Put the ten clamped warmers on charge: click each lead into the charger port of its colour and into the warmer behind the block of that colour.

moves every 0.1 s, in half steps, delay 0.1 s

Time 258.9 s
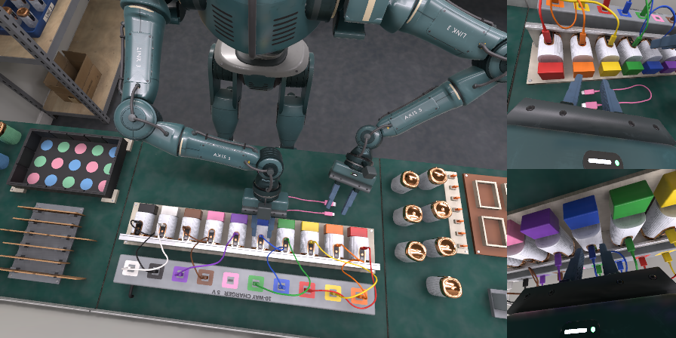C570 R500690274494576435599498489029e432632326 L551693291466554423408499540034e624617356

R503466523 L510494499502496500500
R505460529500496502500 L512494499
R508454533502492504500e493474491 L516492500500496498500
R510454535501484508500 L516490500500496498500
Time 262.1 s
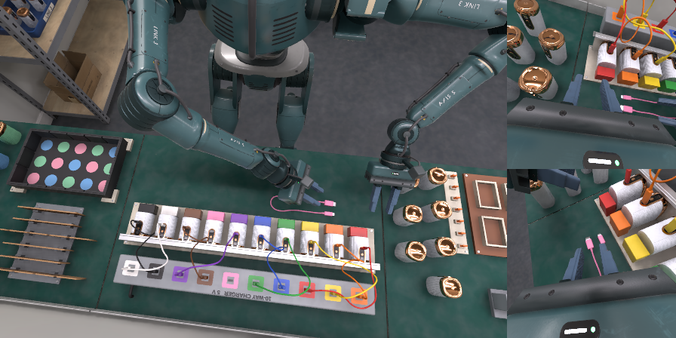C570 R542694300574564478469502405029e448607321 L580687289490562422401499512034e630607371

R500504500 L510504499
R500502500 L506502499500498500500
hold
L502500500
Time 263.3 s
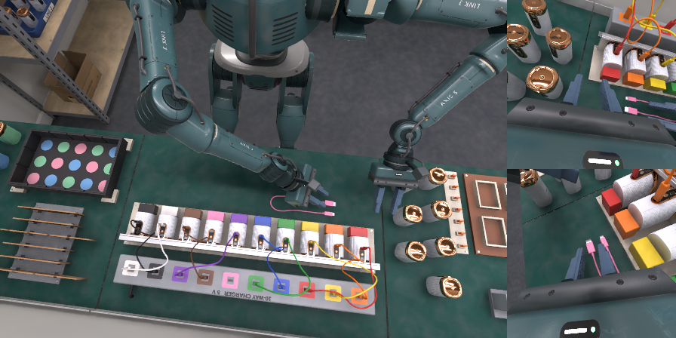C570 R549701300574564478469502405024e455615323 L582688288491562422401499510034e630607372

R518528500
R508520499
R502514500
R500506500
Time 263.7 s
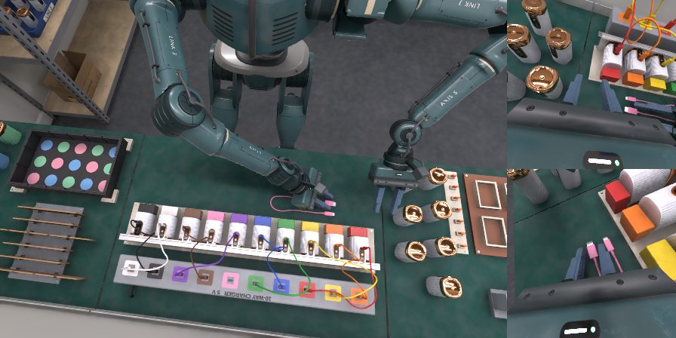C570 R551706300574564478469502405024e457620324 L582688288491562422401499510034e630607372

hold
hold
R500504500500500500475 L500502500500500500540
L500500500500500500540
L500500500500500500540
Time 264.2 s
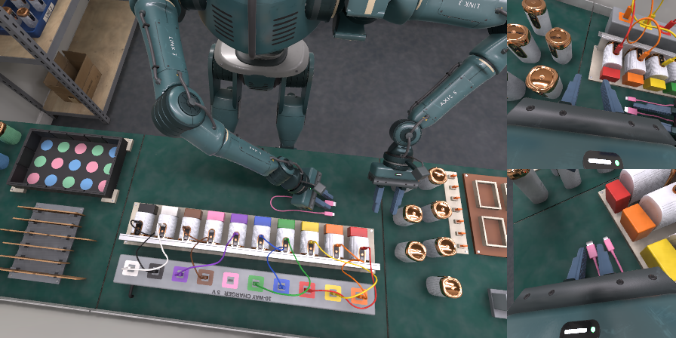C570 R551706300574563478469502405015e457620324 L582688289491562422401499511046e630607372

L500500500500500500540
L500500500500500500540
L500500500500500500536
hold
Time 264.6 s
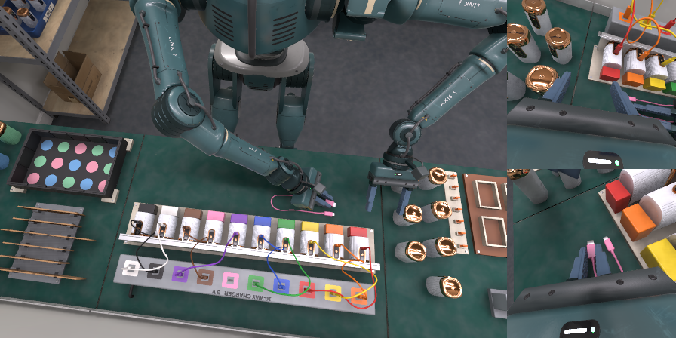C570 R551706300574563478469502405014e457620324 L582688289491562422401499511082e630607372

hold
hold
hold
hold
R498504500500500502500e496506500
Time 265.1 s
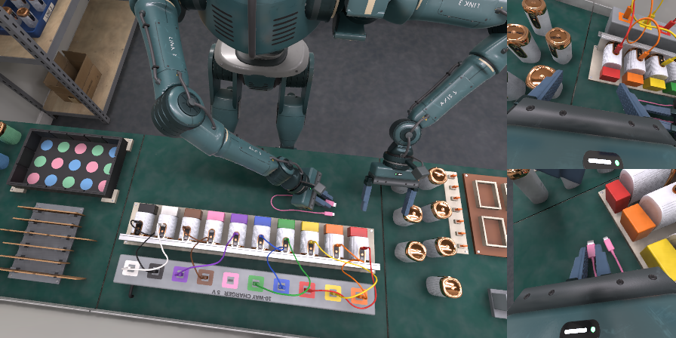C570 R551706300574563478469502405014e457620324 L582688289491562422401499511100e630607372

Re488512501
hold
Re492514501
R498506500e486516502
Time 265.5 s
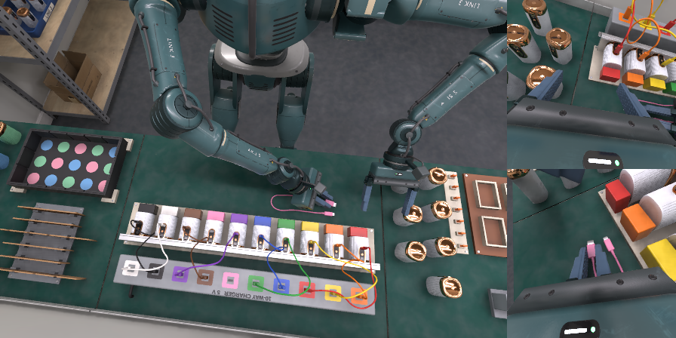C570 R552706300574563477469502405014e455622324 L582688289491562422401499510100e630607372

R498506500502500502500e488516503
Re490516503
hold
Re490516503
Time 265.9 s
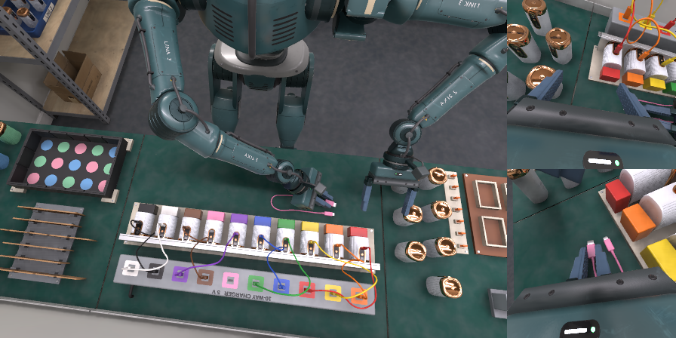C570 R552705300574563478470502405014e453626325 L582688289491562422401499510100e630607372

R496508502e487520505
Re487522505
Re487524507
R496502502e487518505 L502494500
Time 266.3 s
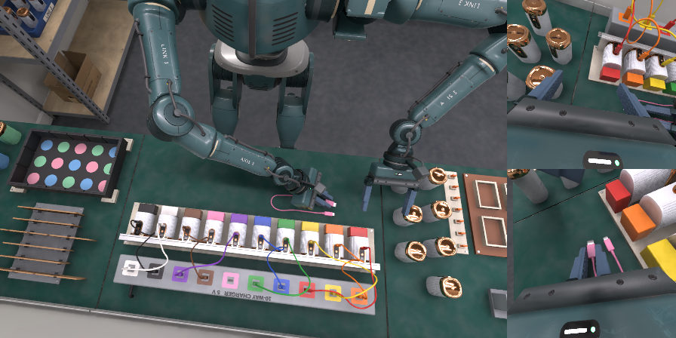C570 R552705299574563477469502405014e449630326 L582688289491562422401499510100e630607372

R496486502e490496497 L502476502500496500500
R498460500502502502500e485476490 L502470504500494500500
R505426494500506502500 L501480506500492500500
R508402487500512500500 L501492506500490500500
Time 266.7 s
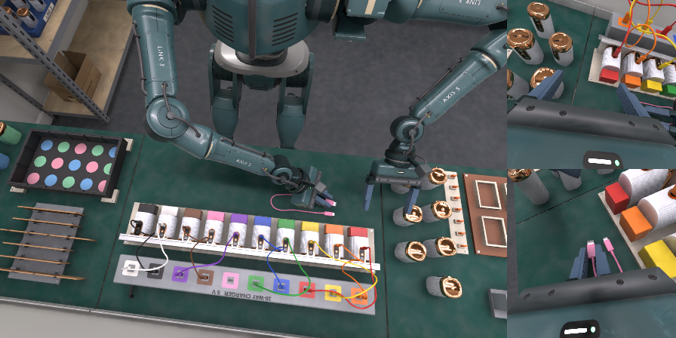C570 R551699299573564477468502405014e446627324 L583684289494562422400499508100e630606375

R511388477500518500500 L503498508500488500500
R513382473500524500500 L503500508500488500500
R515380472500528500500e509452491 L503500510500488500500
R516380470500530500500e511460495 L505502509500488500500
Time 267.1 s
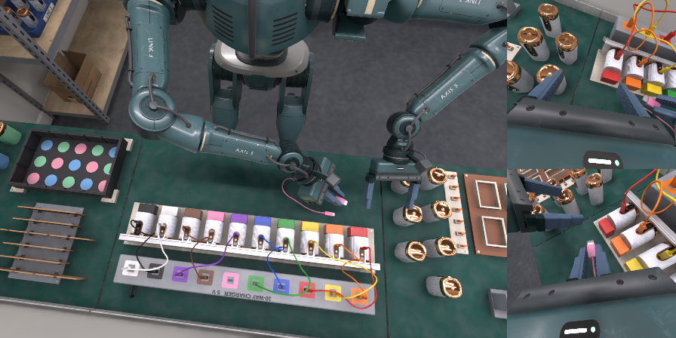C570 R554676295569564467455502411014e446615322 L583683291500562422400499499100e630606374

R516378468498528500500 L505502509500488500500
R516378470498528500500 L503500510500488500500
R514380469500530500500 L503500510500488500500
R514380469500530500500 L503500508500488500500
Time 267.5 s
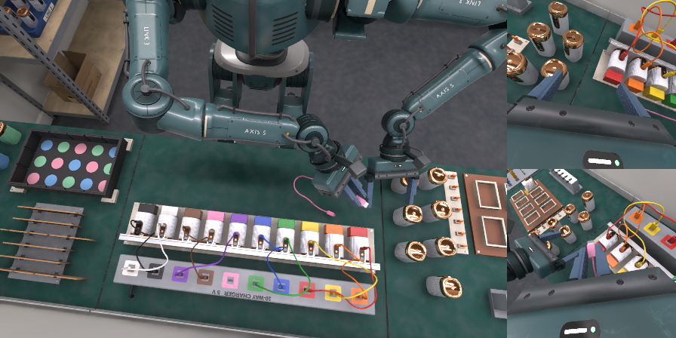C570 R557650288560564453437501422014e451603321 L584683293507562422400499490100e630607373

R514378469500528500500 L503502508502488500500
R509380471498528500500 L503500510502488500500
R501388476498528500500 L503500510500488500500
R488400483500528500500 L503498508500488500500
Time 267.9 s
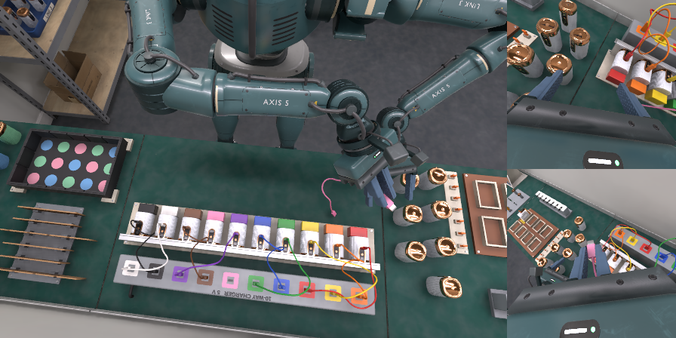C570 R559624282549564441422501437014e459589324 L585683295514563423402499481100e630607371

R469416488500526500500 L503498508500490500500
R454438495498526498500 L503496508500490500500
R448464498498526498500 L503496510500488498500
R446482498500526500500 L499496510500488498500
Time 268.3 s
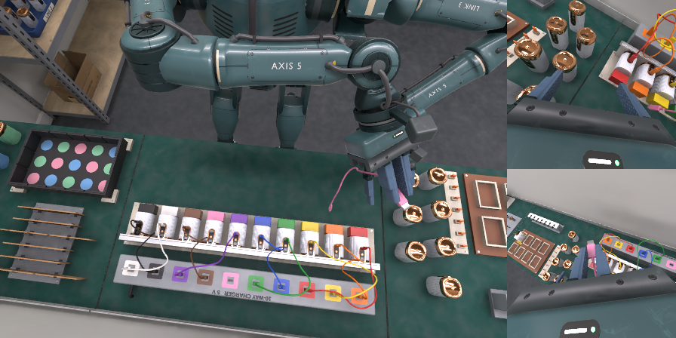C570 R552608280537564433412502453014e457581326 L586683297520563425404499473100e630608369

R446494498500524502500 L491498509500490500500
R444500500500524502500 L469500508500492500500
R443502502500526500500 L436504511500494500500
R446500500500526500500 L410510512
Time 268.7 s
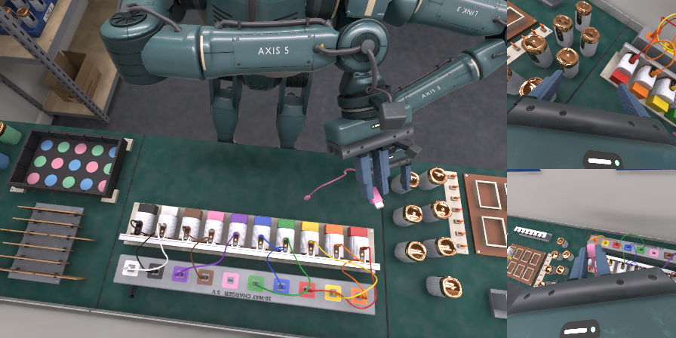C570 R540607280524564427405501470014e452579326 L581682299526562426406499466100e627612361

R448500500500524500500 L396512510
R452500500500522500500e483486504 L390512509e424562389
R464500502502516500500 L388512509498500498500e412564391
R478500499502510500500 L388512509
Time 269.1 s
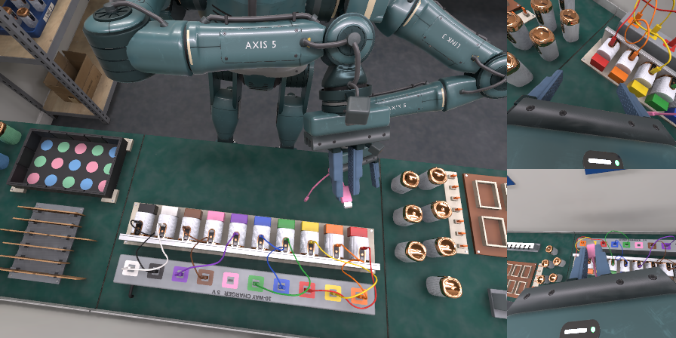C570 R530607280511564424401502487014e448576326 L559685302526563427406499466100e612625338

L386514511
L388512511
R500500502 L390512511500502500500
L402512511e391524451
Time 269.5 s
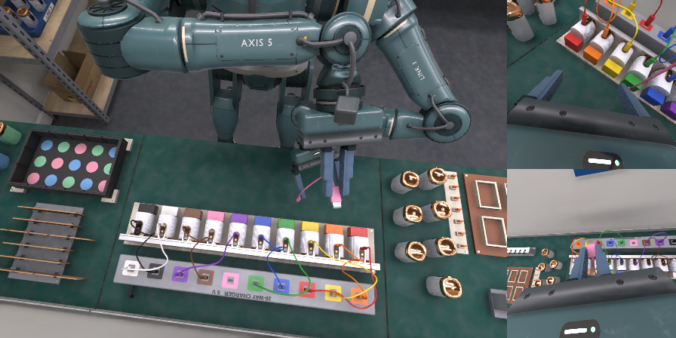C570 R528607280509565424401502490014e448576326 L535688304527562427406499465100e589639325

L429508506e402478442
L458502501e431466456
Le470480480
hold
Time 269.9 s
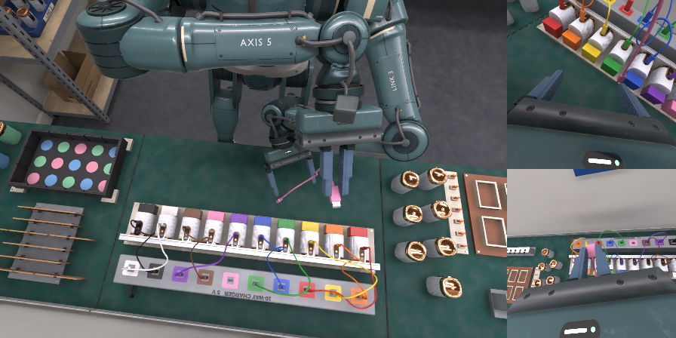C570 R528607281509565424401502490014e448576326 L521689306526562426406499466100e574635317

L500500500500500500500
L500500500
hold
hold
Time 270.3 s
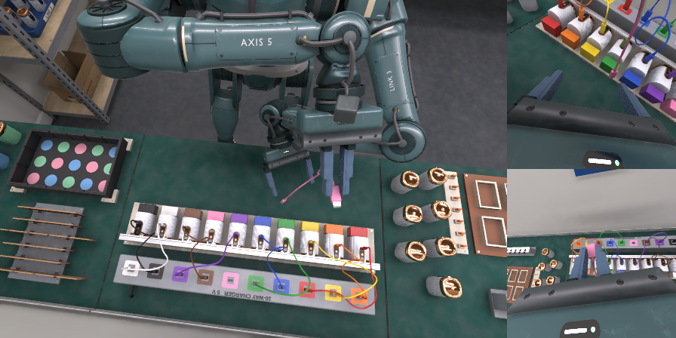C570 R528607281509565424401502489014e448576326 L521689306527562426406499466100e574635317

hold
hold
hold
hold
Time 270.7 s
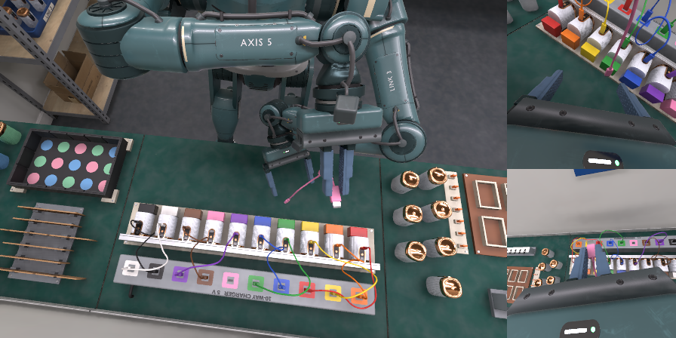C570 R528607281509565424401502489014e448576326 L522689306526562426406499466100e574635317

hold
hold
hold
hold
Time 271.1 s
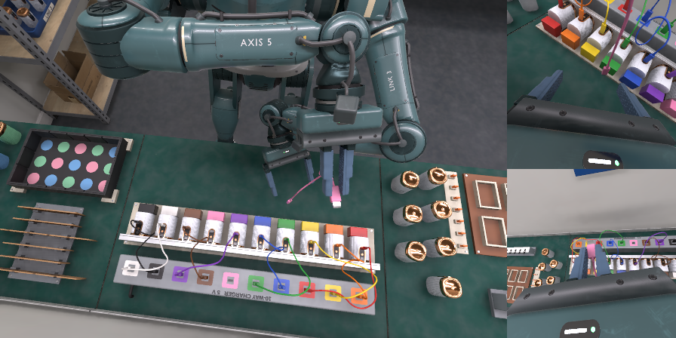C570 R528607281509565424401502489014e448576326 L522689306526562426406499466100e574635317

hold
hold
hold
hold
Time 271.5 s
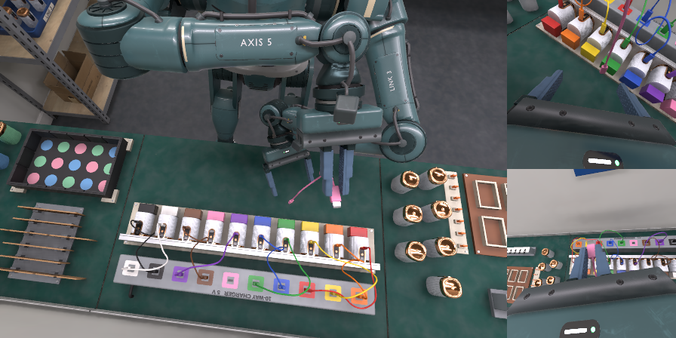C570 R528607281509565424401502489014e448576326 L522689306526562426406499466100e574635317

hold
hold
hold
hold
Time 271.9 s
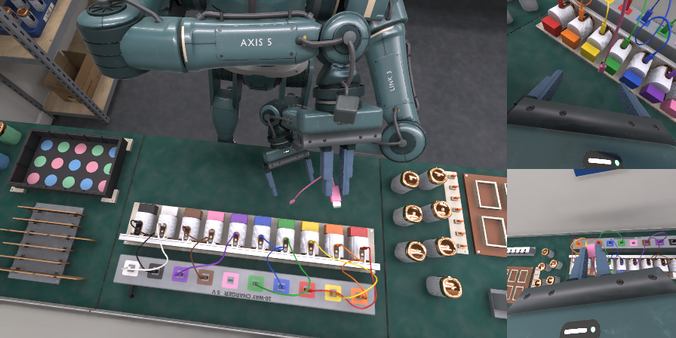C570 R528607281509565424401502489014e448576326 L522689306526562426406499466100e574635317

hold
hold
hold
hold
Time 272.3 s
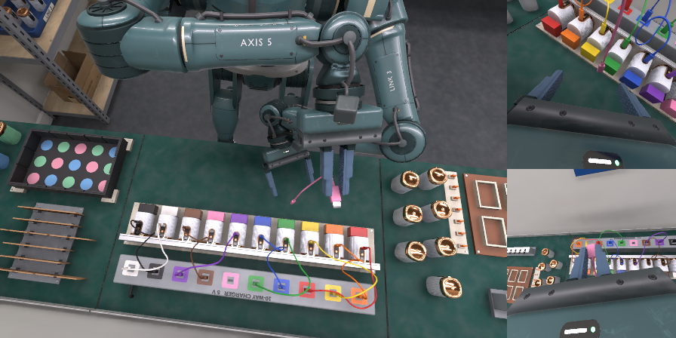C570 R528607281509565424401502489014e448576326 L522689306526562426406499466100e574635317

hold
hold
hold
hold
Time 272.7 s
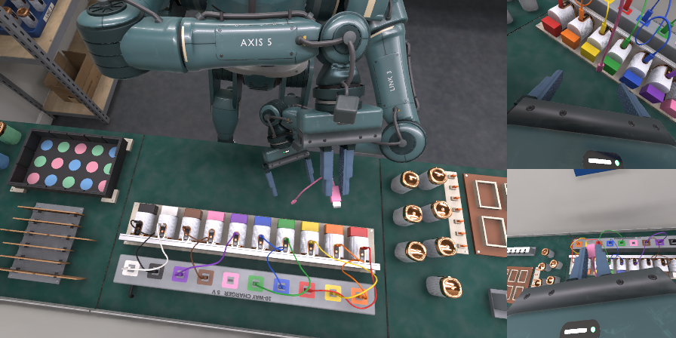C570 R528607281509565424401502489014e448576326 L522689306526562426406499466100e574635317

hold
hold
hold
L501500490500496500460
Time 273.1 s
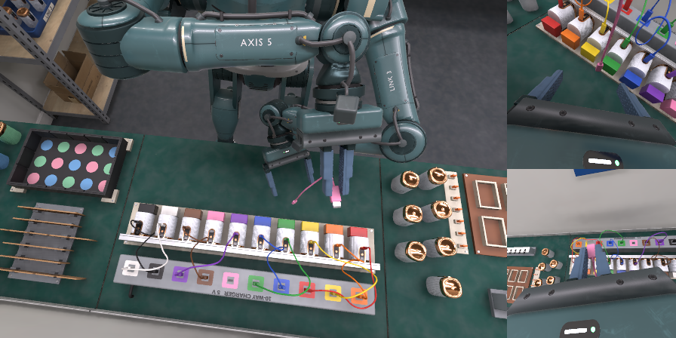C570 R528607281509565424401502489014e448576326 L522689306526562426406499466100e574635317

L503500478500490502460
L504502466500486502460
L505502460500484500460
L502500464500486500460
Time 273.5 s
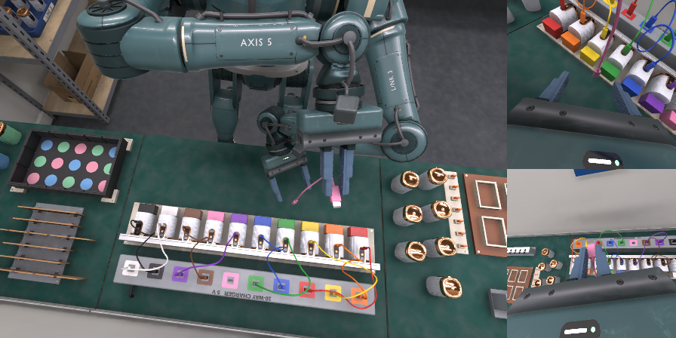C570 R528607281509565424401502489014e448576326 L522689299533562429410499457070e574635316

L501500474500490500460
L502500486500494500460
L501500494500498500460
L500500500500500500460
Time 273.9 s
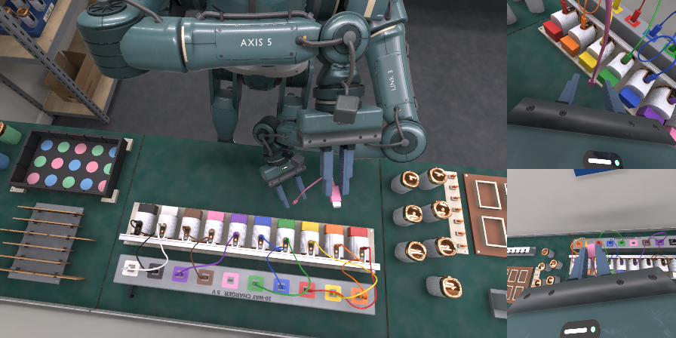C570 R528607281509565424401502489014e448576326 L523690296536563431412499453034e573635316

L500500500500500500466
hold
hold
hold
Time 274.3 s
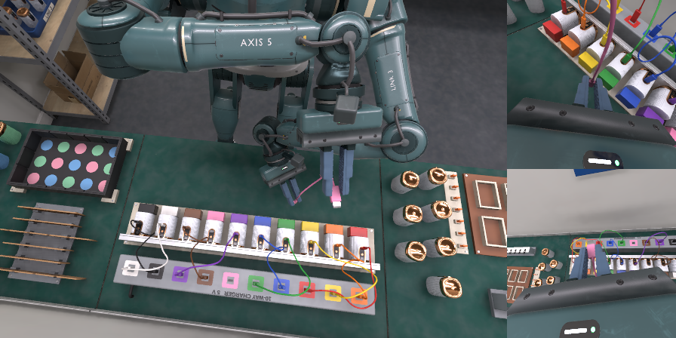C570 R528607281509565424401502489014e448576326 L523690296536563431412499453011e573635316

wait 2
R480508502501510490500 L500490498500504500500
R453518505505524476500 L500478496500508500500
R416532508507540459500 L503462490500512500500
R392544512510554445500 L503450488500516500500
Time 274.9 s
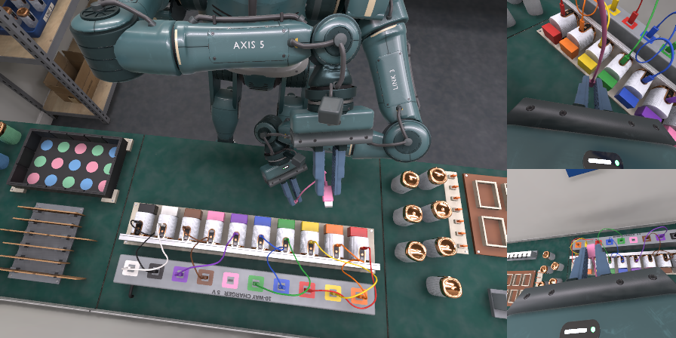C570 R521610281508565425401514501014e439580324 L523686295534563430410499456011e576631315

R376552514511562437500 L504444486500518500500
R372552513512566435500 L502442486500518500500
R372552513512568435500 L504442484500518500500
R376554510511568437500 L504444484500520500500
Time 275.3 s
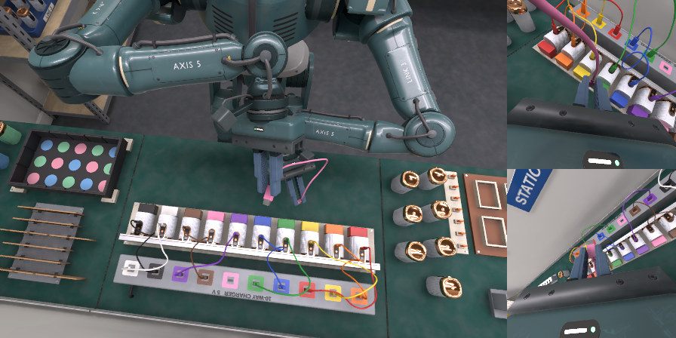C570 R495620284505568427428553544014e415594325 L523674292524563426405499468011e583622315

R400560495509570437500 L506454481500520500500
R431564472509570437500 L507466475500518500500
R470570444507570438500 L508482467500518500500
R497576423507572440500e525568495 L509494461500520500500
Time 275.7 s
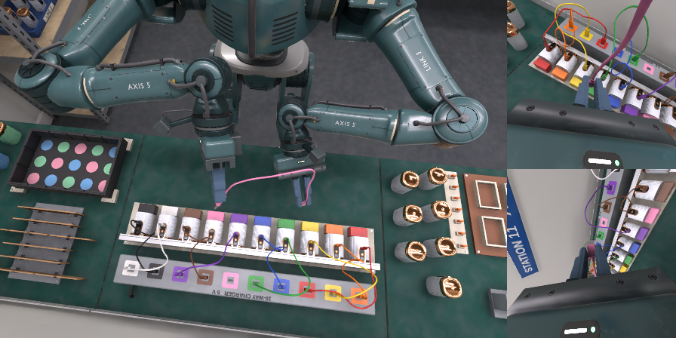C570 R476633281502572431488569571014e403610330 L525665287513563423402499482011e591614317

R514578415505572440500e539564490 L511500459500520500500
R516576413503572440500 L513500459500520500500
R516576413503572440500 L511500459500520500500
R518578413503572442500 L509500461500518500500
